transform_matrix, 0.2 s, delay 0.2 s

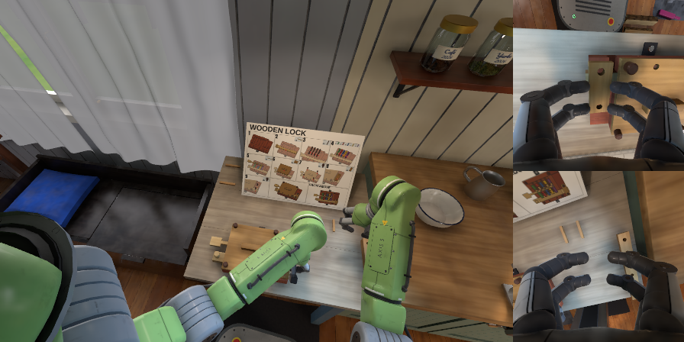R 496 -214 959, 18 0 -98, -20 -98 -3, 24, tips 18 -20 131, 18 20 130, -18 19 131, -18 -19 130. L 366 -15 869, -1 12 -99, -6 99 12, 25, tips 18 22 130, 18 -19 130, -18 -19 130, -18 21 130. Base. Camera 106 17 1648, 61 15 -78, 24 -97 0
right matrix: 0.965 -0.197 0.175 0.496 -0.200 -0.980 -0.004 -0.214 0.173 -0.031 -0.985 0.959; gripper: 0.024; thumb: 0.018 -0.020 0.131; index: 0.018 0.020 0.130; middle: -0.018 0.019 0.131; ring: -0.018 -0.019 0.130
left matrix: -0.998 -0.065 -0.013 0.366 -0.066 0.991 0.117 -0.015 0.005 0.117 -0.993 0.869; gripper: 0.025; thumb: 0.018 0.022 0.130; index: 0.018 -0.019 0.130; middle: -0.018 -0.019 0.130; ring: -0.018 0.021 0.130
base: 0.000 0.000 0.000

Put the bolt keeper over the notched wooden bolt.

right matrix: 0.965 -0.197 0.175 0.496 -0.199 -0.980 -0.005 -0.214 0.173 -0.030 -0.985 0.959; index: 0.018 0.020 0.131; middle: -0.018 0.019 0.130
left matrix: -0.998 -0.066 -0.010 0.366 -0.066 0.992 0.112 -0.014 0.002 0.112 -0.994 0.865; gripper: 0.010; thumb: 0.018 0.016 0.127; index: 0.018 -0.009 0.125; middle: -0.018 -0.008 0.124; ring: -0.018 0.008 0.124
